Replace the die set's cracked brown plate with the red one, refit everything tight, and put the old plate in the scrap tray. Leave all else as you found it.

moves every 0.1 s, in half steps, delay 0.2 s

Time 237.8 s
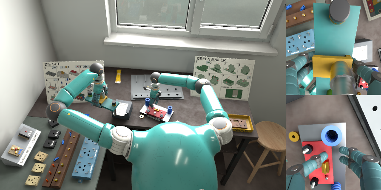C544 R515792531497600498546503589024t500480645i512520646m488521647e582723498 L435747494500600500546500589065t500541645i512459646m488459646e395701432

R508528497t500484505i500504501m500503500
R507508499504498495500t500483504i500504500
R504480495504488495500i500503500
R499454491503472497500e502468501
R486444483503446499500t500503499e494462499
R474462469500422500500t500509497e486476498
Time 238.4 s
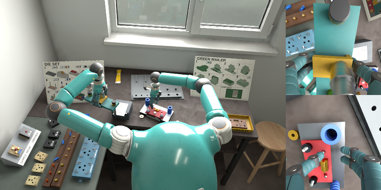C544 R516789531499600499540501591041t500465648i512524646m488523647e583719498 L435747495500600500546500589065t500541645i512459646m488459646e395701432

R461484459500410500500t500510497
R455494457500408500500
R453502453500406500500
R452502455500404500500e463502495
R451508457499406502500e459504495
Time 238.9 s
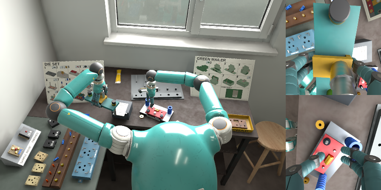C544 R507782522500600500468500595032t500474645i512524646m488524647e577717498 L435747495500600500546500589065t500541645i512459646m488459646e395701432

R454514461499406502500e461510494
R465536470500404500500e467524495
R479548482500408500500e478530495
R493552491499422502500e490532498
R497540497499440502500e496522498
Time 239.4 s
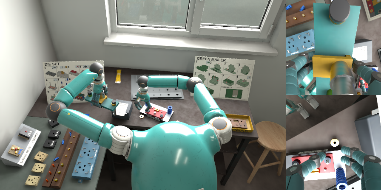C544 R496787512500600500407500536032t500475645i512524646m488524647e568721496 L435747495500600500546500589065t500541645i512459646m488459646e395701432

R503526499500466500500
R500510500502486501500
R500500500
hold
R503500499500502500500
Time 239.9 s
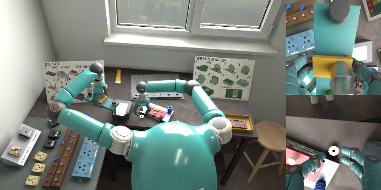C544 R495794512499600500400499499032t500475645i512524646m488524647e567724496 L435747495500600500546500589065t500541645i512459646m488459646e395701432

R503508499498506499500
R502518501498510499500
R502526501500512500500
R503528499500512500500
R501524498
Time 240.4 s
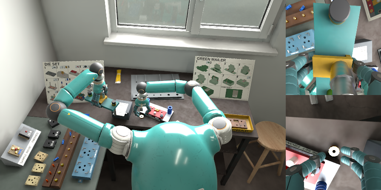C544 R495797512500600500400500505032t500475645i512524646m488524647e567726496 L435747495500600500546500589065t500541645i512459646m488459646e395701432

R500518500
R500510500
hold
hold
Rt500504500i500496500m500495500
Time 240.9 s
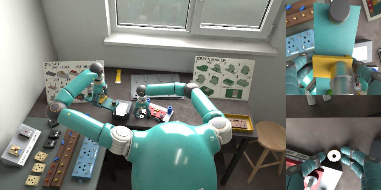C544 R495801512500600499400500508032t500475645i512524646m488524647e566729495 L435747495500600500546500589065t500541645i512459646m488459646e395701432

Rt500505500i500495500m500494500
Rt500505500m500494500
Rt500505500i500495500m500494500
Rt500505500i500495500m500494500
Rt500499500i500495500m500499499
Rt500503498i500498499m500496498
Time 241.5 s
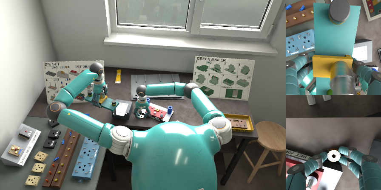C544 R495801512500600499400500508021t500480646i512518647m488517647e566729495 L435747495500600500546500589065t500541645i512459646m488459646e395701432

Rt500510496i500494498m500492497
Rt500516494i500491496m500489496
Rt500512496i500493497m500491497
R501500498m500490497
hold
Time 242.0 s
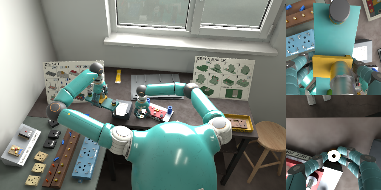C544 R495802512500600499400500508017t500482645i512516646m488516647e566729495 L435747495500600500546500589065t500541645i512459646m488459646e395701432

hold
hold
R500486500
R502472501502496501500
R502466501502476501500
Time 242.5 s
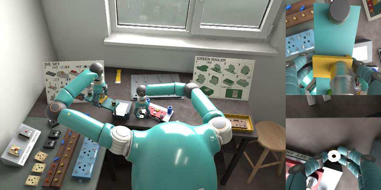C544 R495801512500600499400500508017t500482645i512517646m488516647e566728496 L435747495500600500546500589065t500541645i512459646m488459646e395701432

R501468498500452500500
R499472497500432500500e500480500
R501474498500418500500e502480501
R502474501500414500500t500511496i500492497e502484501
R504476502500410500500t500513495i500491497m500488496e504488502
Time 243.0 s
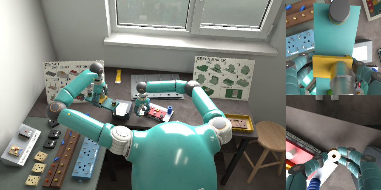C544 R495793512500600500405500469017t500482645i512517646m488516647e567723496 L435747495500600500546500589065t500541645i512459646m488459646e395701432

R506474502500410500500t500515494i500490496m500487495e506488501
R507478503500412500500i500489496e508490501
R510478507499412502500e512490503
R514484508500410500500e516492503
R518486510500412500500e516494503
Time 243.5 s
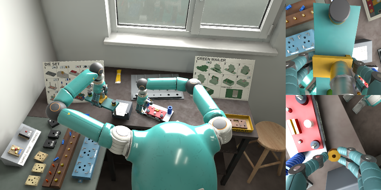C544 R496787513500600500458500409017t500482645i512516646m488516647e569720497 L435747495500600500546500589065t500541645i512459646m488459646e395701432

R520490513500410500500e516496503
R520496513500410500500e516500503
R520498513500412500500e516500503
R520500513500412500500e516502503
R520500513500410500500e514502502
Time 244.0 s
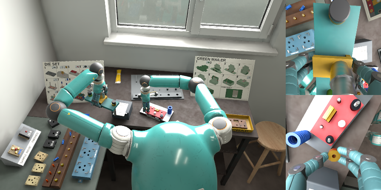C544 R501785517500600500538500407017t500482645i512516646m488516647e574720497 L435747495500600500546500589065t500541645i512459646m488459646e395701432

R519500512500414500500e517502501
R517500512499424502500e517500501
R511502505499452502500
R506500501500482500500
R503498499
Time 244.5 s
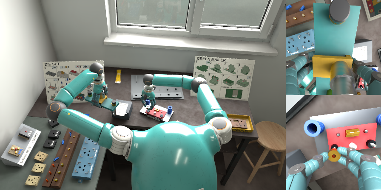C544 R506785520499600499590500457017t500482645i512516646m488516647e577720498 L435747495500600500546500589065t500541645i512459646m488459646e395701432

R500498500
hold
R501500498502500501500
R501502498
R500506496503500499500
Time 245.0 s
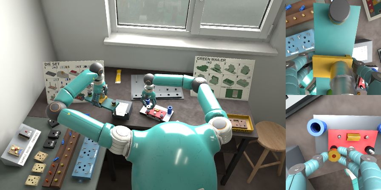C544 R506785520499600500592500461017t500482645i512516646m488516647e577720498 L435747495500600500546500589065t500541645i512459646m488459646e395701432

R500510496
R499510497501500498500
R500510500
R501510498
R501512498
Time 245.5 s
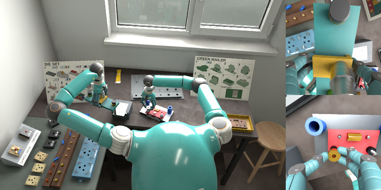C544 R506787520500600501592500461017t500482645i512516646m488516647e576721498 L435747495500600500546500589065t500541645i512459646m488459646e395701432

R501512498
hold
hold
R502500501499500502500
R502500501499502502500
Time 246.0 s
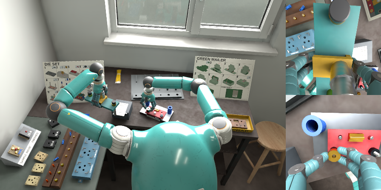C544 R506790520501600501592500461017t500482645i512516646m488516647e576722498 L435747495500600500546500589065t500541645i512459646m488459646e395701432

R502500501499508502500
R502500501499518502500
R502500501500538500500
R502500501500558500500
R502500501500580500500e500498500
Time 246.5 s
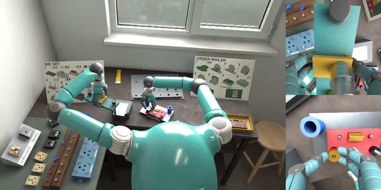C544 R506790520499600500588501452017t500482645i512516646m488516647e577723498 L435747495500600500546500589065t500541645i512459646m488459646e395701432

R502500501500598500500
R504502502500606500500
R504502502500606500500e502498501
R504500502500606500500
R504500502501608498500
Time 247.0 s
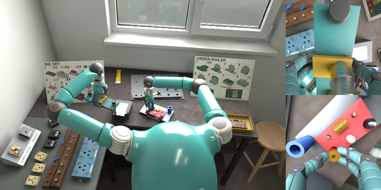C544 R506790520499600500524500403017t500482645i512516646m488516647e577723498 L435747495500600500546500589065t500541645i512459646m488459646e395701432

R504502502501608498500e500498500
R504502502500606500500
R504500502500608500500
R504500502500608500500e500498500
R504502500500608500500
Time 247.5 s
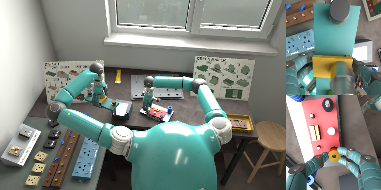C544 R506790520499600500433499426017t500483645i512516646m488516647e578723498 L435747495500600500546500589065t500541645i512459646m488459646e395701432

R504502500500608500500
R503502499501608498500e500498500
R503500499501608498500
R503500499500606500500
R502502501500608500500e500498500
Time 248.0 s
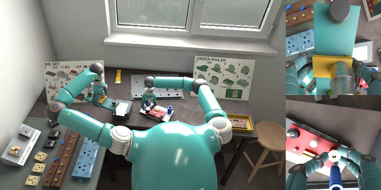C544 R506790519499600500401499516017t500482645i512516646m488516647e578722498 L435747495500600500546500589065t500541645i512459646m488459646e395701432

R502502501498608499500
R502502501498608499500
R502502501500608500500e500498500
R503502499501606498500
R502502501501608498500
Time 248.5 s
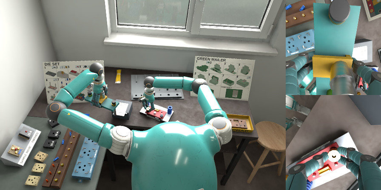C544 R506790519499600500459500591017t500482645i512516646m488516646e578722498 L435747495500600500546500589065t500541645i512459646m488459646e395701432

R502502501500608500500
R502502501500608500500e500498500
R502502501500608500500
R502502501500606500500
R502502501500606500500e498498499
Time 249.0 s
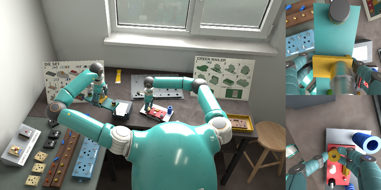C544 R506790519499600500554500584017t500482645i512516646m488516646e577722498 L435747495500600500546500589065t500541645i512459646m488459646e395701432

R502502501498608499500
R502502501498602499500
R502502501500564500500
hold
hold
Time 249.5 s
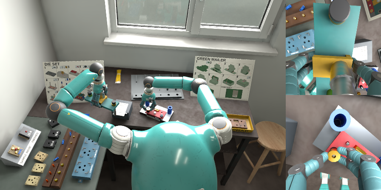C544 R506790519499600500600501505017t500482645i512516646m488516646e577722498 L435747495500600500546500589065t500541645i512459646m488459646e395701432

hold
R502500501500498500500t500508498i500495499m500493498
R502500501500488500500t500499500i500499500m500499500
R502500501500452500500t500499500i500501500m500501500e500494500
R501500498500412500500t500498500i500503500m500503500
R501500498500390500500t500497500i500504500m500504500
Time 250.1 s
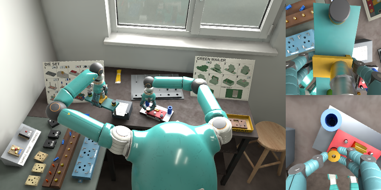C544 R506790519499600500599501510019t500480645i512516646m488516647e577722498 L435747495500600500546500589065t500541645i512459646m488459646e395701432

R501500498500386500500i500504500
R502500496502386501500t500498499m500502500e502498501
R502498496501388503500m500502500
R501498498500386500500i500501500m500503500
R503500499500386500500t500500501i500502501e500498500
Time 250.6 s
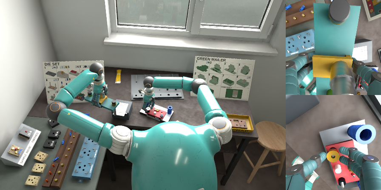C544 R506790519499600500546500589027t500477645i512521646m488520647e577722498 L435747495500600500546500589065t500541645i512459646m488459646e395701432

R503500499500388500500t500500501
R503498499500388500500
R503500499500388500500i500501500
R503500499500386500500e502498501
R503498499500386500500
